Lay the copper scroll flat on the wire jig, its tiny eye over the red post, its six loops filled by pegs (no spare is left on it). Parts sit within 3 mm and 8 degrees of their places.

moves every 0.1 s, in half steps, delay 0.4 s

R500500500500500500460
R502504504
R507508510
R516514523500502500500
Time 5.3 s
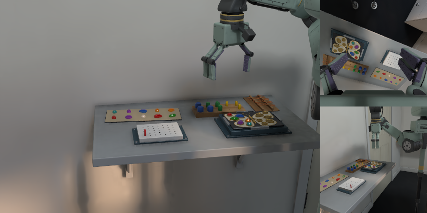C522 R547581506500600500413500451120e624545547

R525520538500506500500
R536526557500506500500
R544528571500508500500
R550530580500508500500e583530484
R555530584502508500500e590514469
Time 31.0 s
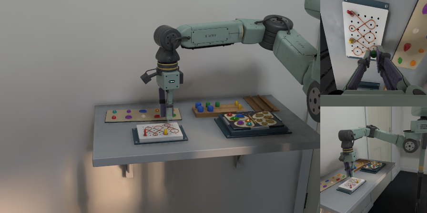C522 R504621530500600500471500596014e591561553

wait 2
R500502500
R500504500
R500506500
R500508500
R500510500
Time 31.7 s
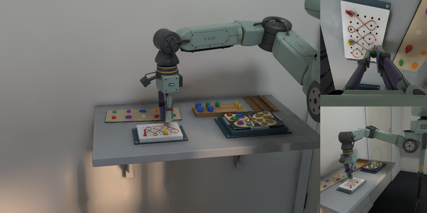C522 R504623530500600500471500596014e591562553

R500510500
R500508500
R500506500
R500506500
hold
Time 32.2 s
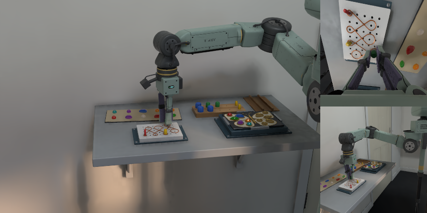C522 R504625530500600500471500596014e591563554

hold
R500502500500500500510
R500502500500500500507
hold
hold
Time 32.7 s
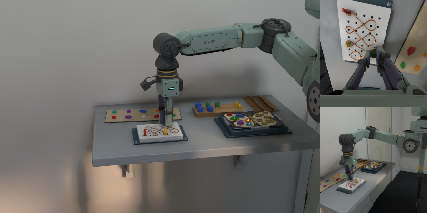C522 R504626530500600500471500596014e591564554

R500498500
R500490500
R500480500
R504468506500498500500
R513460517500492500500
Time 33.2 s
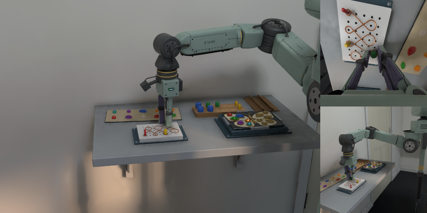C522 R504627529500600500471500596021e591564554

R531466542500482500500
R547478565500474500506
R558488580500468500500
R563494583500466500500
R563498583500466498500
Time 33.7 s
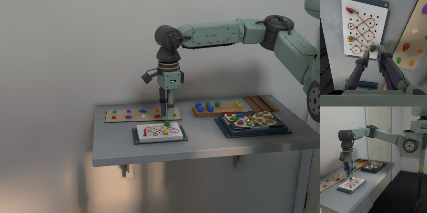C522 R505620532500600500467500594021e592561553

R560502582500468498500
R556506578500470500500
R552508570500472500500
R543510559500476500500
R534512546502480498500
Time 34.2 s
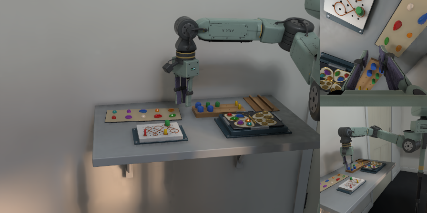C522 R521617552500600500442500581027e609563555

R520512529502486498500
R511512515500492500500
R504508506
hold
R500500500
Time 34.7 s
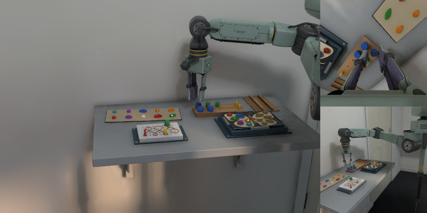C522 R532620568500600500426500567027e620568556

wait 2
R500504500
R500510500
R500518500
R500522500
R500520500
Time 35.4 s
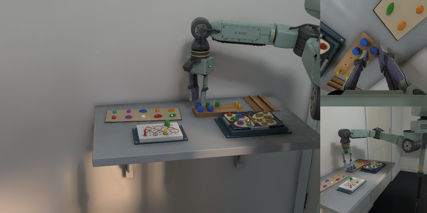C522 R533621569500600500424500565027e622569556

R500514500
R500510500
R500508500
hold
hold
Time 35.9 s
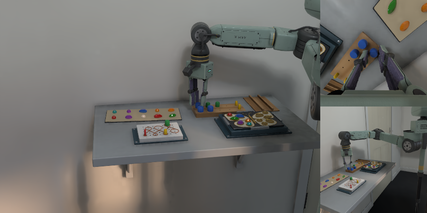C522 R533626569500600500424500565027e622571556

R500500500500500500488
hold
hold
hold
hold
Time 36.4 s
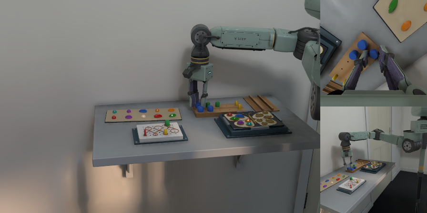C522 R533627569500600500424500565027e622572556

R500500500502500500493
R500498500502500500504
R500494500500500500500
R500486500
R500474500
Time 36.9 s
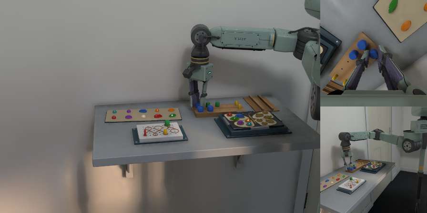C522 R533627569500600500424500565020e622572556

R498464496
R485462481
R469464464
R456474445
R445480432
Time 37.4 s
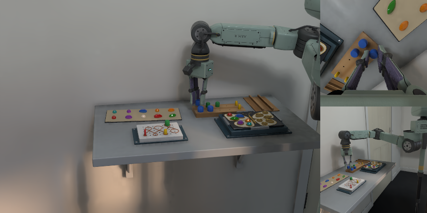C522 R533623569500600500424500565020e622570556

R436488421
R429492415
R429496413
R429500413e421498494
R436504421e425502492
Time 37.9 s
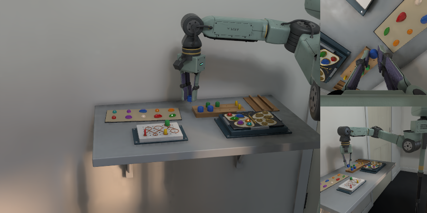C522 R523616557500600500424500565020e614565556

R438508425
R445514434
R456518447
R471524464
R482526479
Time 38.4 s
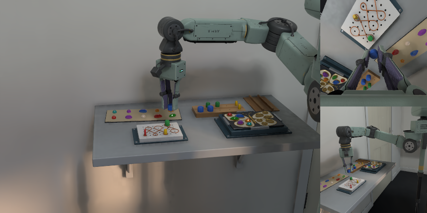C522 R505616535500600500424500565020e595563554

R491524491
R498518496
R502510500
hold
R500500500
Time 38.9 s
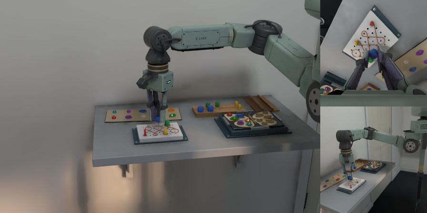C522 R496621525500600500424500565020e583564552

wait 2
R500502500
R500504502
R500506500
R500506500
R500508500
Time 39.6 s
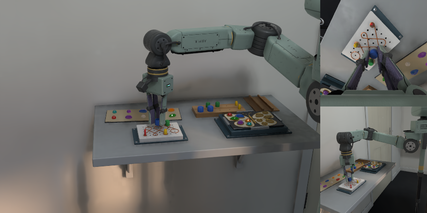C522 R496623524500600500424500565020e582566552

R500510500
R500510500
R500508500
R500506500
R500504500
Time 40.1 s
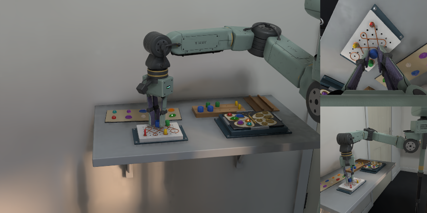C522 R496625524500600500424500565020e582566552

hold
hold
R500500500500500500510
R500500500500500500507
hold
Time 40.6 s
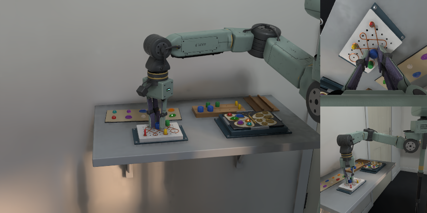C522 R496626524500600500424500565020e582567553

hold
hold
R500492500
R502480502
R509466507
R517460519
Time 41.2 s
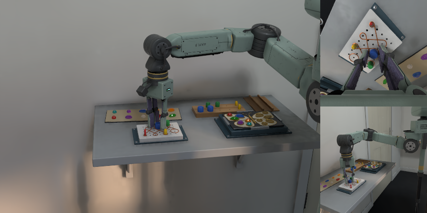C522 R496626524500600500424500565027e582567553

R539464541
R561478562500498500494
R574488573
R576494576
R578496580500500498500
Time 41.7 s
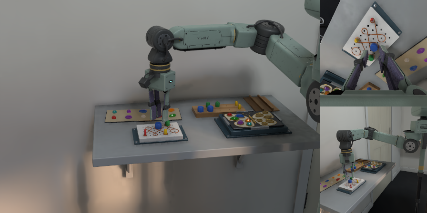C522 R499619527500600500424500565027e585564552

R576500576
R578502578
R576504576
R572506573
R565510565
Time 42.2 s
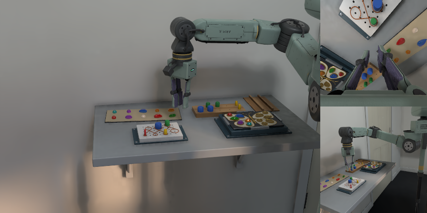C522 R518617546500600500424500565021e605564556

R554512554
R543514543
R528514528
R515512515
R507508508500498500500
